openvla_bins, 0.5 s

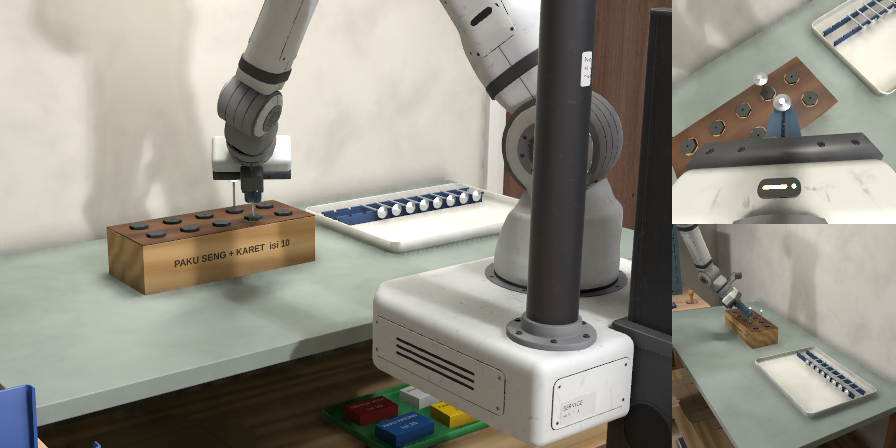R -124 -46 1678, -5 50 86, 100 -1 6, 2. Base. Camera 506, 0 -97 -26

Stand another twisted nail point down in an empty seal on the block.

132 128 130 128 128 128 0 128 128 128
